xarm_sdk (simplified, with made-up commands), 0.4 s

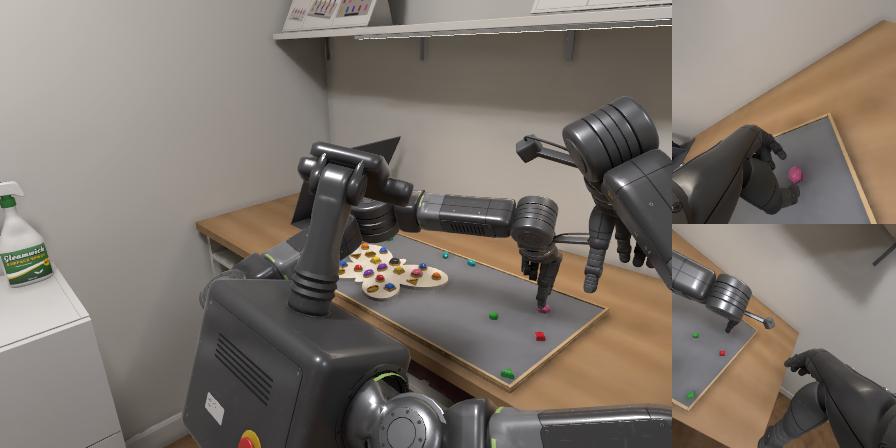R 436 -277 245, 0 0 -100, 100 0 0, 96, tips 15 -12 123, 21 106 124, 4 106 125, -13 107 122, -28 104 102. L 644 -85 44, 0 1 -100, -95 -31 0, 25, tips 15 -19 124, 15 -75 125, 6 -44 74, -10 -40 66, -21 -39 60. Base. Camera -215 -515 561, 57 73 -36, 77 -63 -6
right.set_servo_cartesian([435.6, -276.5, 244.5, -179.9, 0.0, 90.0])
right.set_gripper_position(850)
right.move_thumb(15.0, -12.0, 123.1)
right.move_index(21.1, 105.6, 124.2)
right.move_middle(4.0, 106.3, 125.3)
right.move_ring(-12.5, 106.7, 121.6)
right.move_little(-28.2, 104.4, 102.2)
left.set_servo_cartesian([644.0, -85.3, 44.4, -179.8, 0.3, -72.0])
left.set_gripper_position(221)
left.move_thumb(15.0, -19.3, 124.1)
left.move_index(15.0, -74.6, 125.2)
left.move_middle(6.3, -43.8, 74.1)
left.move_ring(-9.6, -40.0, 65.7)
left.move_little(-21.3, -39.3, 59.6)
base.move(0.0, 0.0, 0.0)

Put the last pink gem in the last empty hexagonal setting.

left.set_servo_cartesian([644.0, -85.5, 35.0, -179.9, 0.1, -72.2])
left.set_gripper_position(176)
left.move_thumb(15.0, -24.3, 124.1)
left.move_index(15.0, -69.6, 125.2)
left.move_middle(6.3, -43.8, 74.2)
left.move_ring(-9.6, -39.9, 65.4)
left.move_little(-20.8, -39.4, 59.1)
